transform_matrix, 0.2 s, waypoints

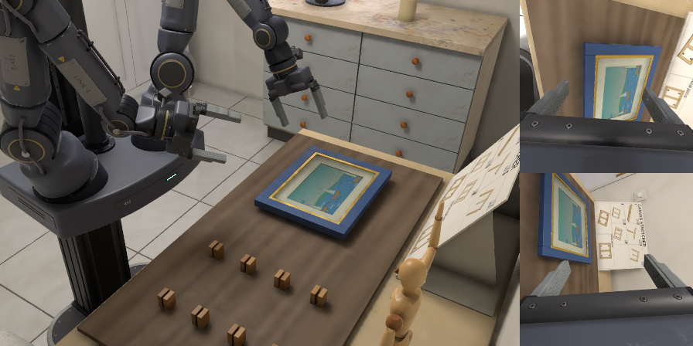R 373 60 220, 69 66 -28, 34 4 94, 110. L 373 344 152, 45 5 -89, 89 11 45, 110. Base. Camera 1031 -653 794, -52 64 -56, 78 63 1
right matrix: -0.635 0.343 0.692 0.373 0.747 0.044 0.663 0.060 0.197 0.938 -0.284 0.220; gripper: 0.110
left matrix: -0.117 0.887 0.446 0.373 0.993 0.105 0.052 0.344 0.000 0.449 -0.893 0.152; gripper: 0.110
base: 0.000 0.000 0.000

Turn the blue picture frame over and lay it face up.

right matrix: -0.631 0.345 0.694 0.372 0.749 0.042 0.661 0.060 0.199 0.938 -0.285 0.220; gripper: 0.109
left matrix: -0.119 0.914 0.388 0.367 0.993 0.108 0.050 0.381 0.004 0.391 -0.920 0.173
base: 0.000 0.001 0.000
